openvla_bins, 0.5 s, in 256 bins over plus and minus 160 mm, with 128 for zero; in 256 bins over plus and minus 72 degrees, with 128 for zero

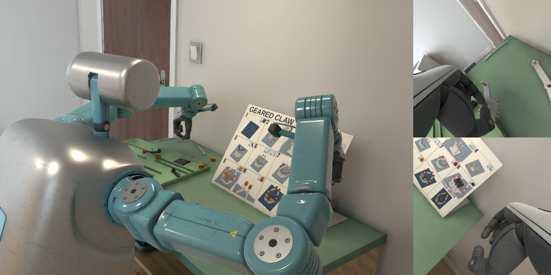R 251 119 886, -4 95 30, 68 -19 71, 8, tips 18 30 107, 18 63 108, 6 43 74. L -99 7 1634, -5 95 30, 64 26 -72, 2, tips 18 -34 107, 18 -56 109, 6 -45 63. Base. Camera 574, 5 -95 -30

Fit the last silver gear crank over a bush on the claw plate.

128 128 128 128 128 128 21 128 128 128 128 128 128 128 128 128 129 124 123 128 135 130 0 128 128 128 128 128 128 128 128 128 128 128 128
